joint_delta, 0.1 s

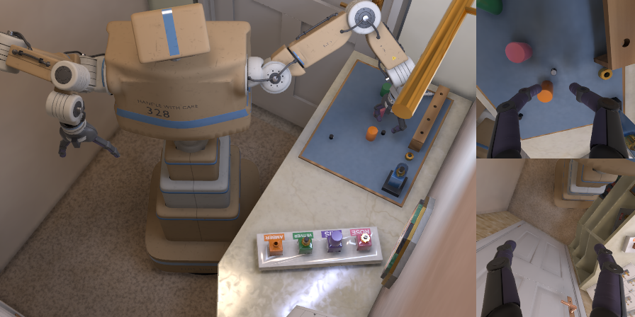R joints 158 28 -112 111 -84 59 74, 281 -225 1210, 0 0 -100, 0 100 0, 126, tips 0 -74 146, 0 74 147. L joints 44 130 -91 100 -46 22 -68, 6 669 925, 0 -1 -100, 72 69 0, 45, tips 0 31 146, 0 -31 146. Torso joints 506. Base. Camera 1024 224 2571, -47 -3 -88, -2 100 -2

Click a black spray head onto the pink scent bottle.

R500500500501500500500500i500500500 L529463427477545467489500t500500500i500500500 B500500500
